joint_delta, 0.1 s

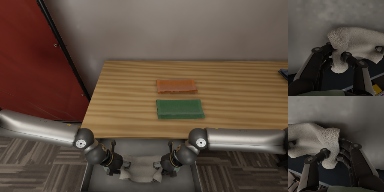R joints 52 47 -99 124 -51 -33 -120, 286 -86 710, -1 32 -95, -1 -95 -32, 8, tips 0 -18 145, 23 1 145, 0 8 148, -23 2 146. L joints 73 45 -125 125 -34 -29 -119, 289 107 710, 0 -33 -94, 0 -94 33, 9, tips 0 18 145, 23 1 145, 0 -9 147, -23 1 144. Torso joints 719. Base. Head 0 49. Camera 132 0 1443, 66 0 -75, 0 -100 0

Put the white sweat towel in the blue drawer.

R489499497486517498480492t500523489i500491495m500486494r500490495 L488497498485513500485491t500478490i500508496m500515494r500506497 B500500500 E500501
